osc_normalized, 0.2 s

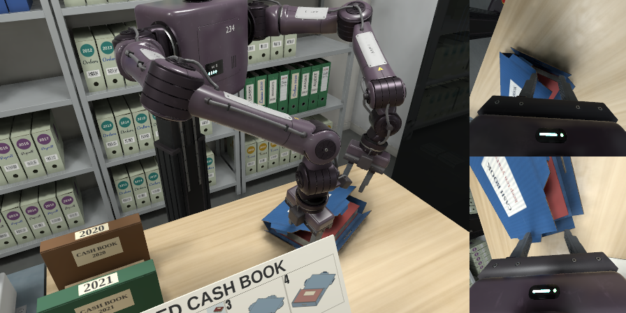R 519 -125 82, -18 17 -97, 94 -26 -22, 67. L 521 132 79, -18 -18 -97, 94 27 -22, 44. Base. Camera 820 -669 693, -58 61 -54, 74 68 -3

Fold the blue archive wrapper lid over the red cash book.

[-0.180, 0.170, 0.124, -0.040, -0.143, 0.046, -0.74, -0.015, -0.002, 0.018, 0.003, -0.008, 0.013, 0.20, -0.004, 0.000, 0.000]
